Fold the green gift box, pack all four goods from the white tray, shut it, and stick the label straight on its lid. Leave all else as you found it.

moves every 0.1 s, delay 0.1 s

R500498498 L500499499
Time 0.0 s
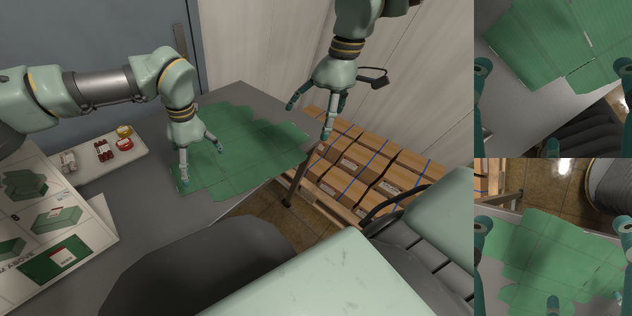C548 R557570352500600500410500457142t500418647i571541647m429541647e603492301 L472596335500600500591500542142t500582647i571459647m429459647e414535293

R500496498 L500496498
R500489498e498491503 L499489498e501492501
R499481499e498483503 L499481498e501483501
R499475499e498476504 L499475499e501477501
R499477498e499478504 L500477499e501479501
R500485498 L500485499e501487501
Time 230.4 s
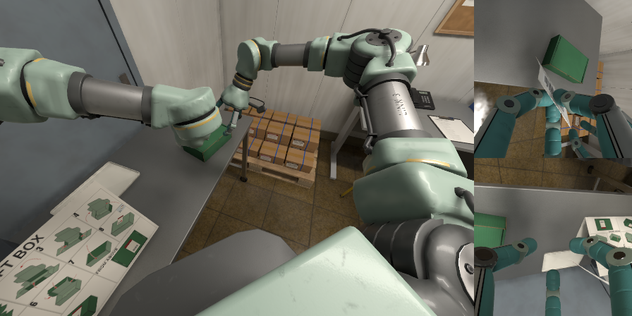C548 R491597373461590481438460433044t500470647i526515647m474515647e572533345 L468586349470573561468432566000t500508644i505497643m494496643e421523292

hold
hold
R499498498
L499499498
hold
B501499501
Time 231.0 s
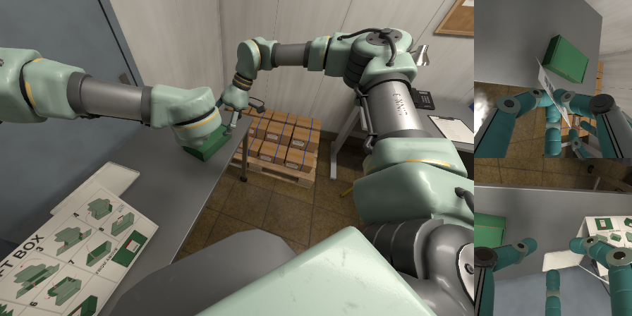C548 R490597373461590481438460433044t500470647i526515647m474515647e572533345 L468586349471573561468432566000t500508644i505497643m494496643e421523292

B503494503
B506488507
B510480512
B515474516
B519467520
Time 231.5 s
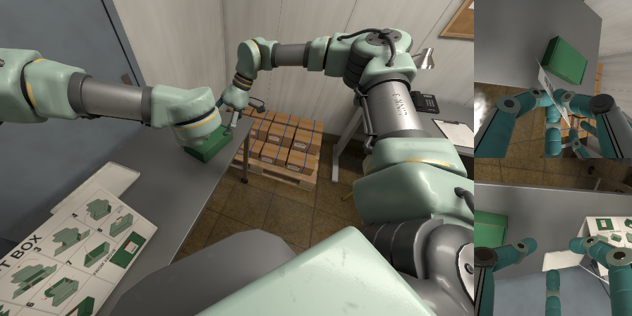C547 R491596374462590482438460433044t500470647i526515647m474515647e573533347 L468586350471573562468432566000t500508644i505497643m494496643e422523294

B522462523
B524456526
B527451529
B530447532
L501498498 B532443535
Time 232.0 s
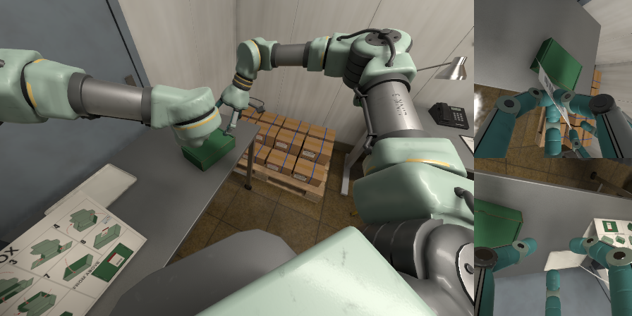C548 R491597373461590482438460433044t500470647i526515647m474515647e572533346 L468586349471573561468432566000t500508644i505497643m494496643e421523293

B534440537
B536437539
B538436539
B538434540
B538434540
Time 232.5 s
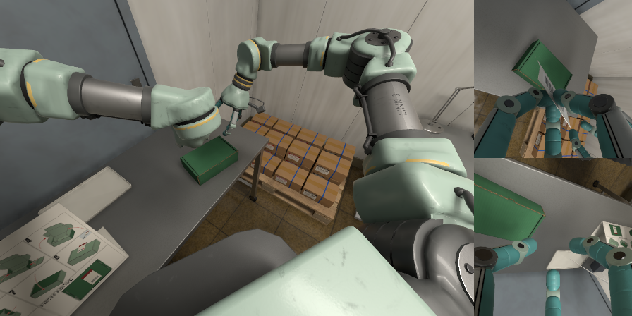C548 R490597373461590481438460433044t500470647i526515647m474515647e571533345 L467586349471573561468432566000t500508644i505497643m494496643e420523292

B538434541
B538435540
B536437539
B535439537
B533442535
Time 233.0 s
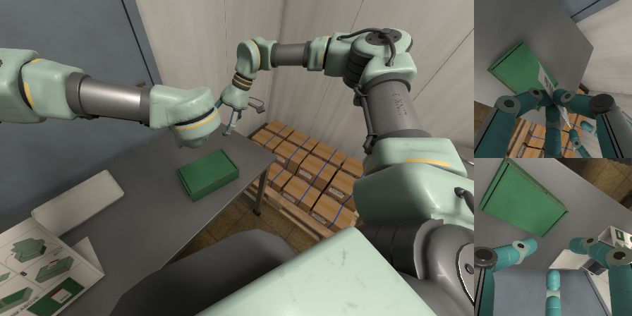C548 R490597373461590481438460433044t500470647i526515647m474515647e571533345 L467586349470573561468432566000t500508644i505497643m494496643e420523291

B531445533
B528450530
B525455527
B522460524
B519466521
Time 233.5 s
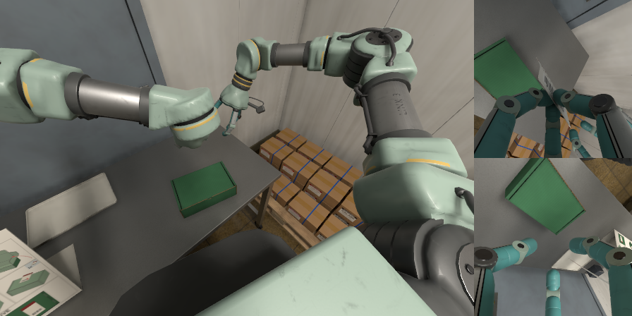C548 R490597372461590481438459433044t500470647i526515647m474515647e571533344 L467586348470573561468432566000t500508644i505497643m494496643e420522291

B516472517
B512479513
B508485509
B504492505
hold
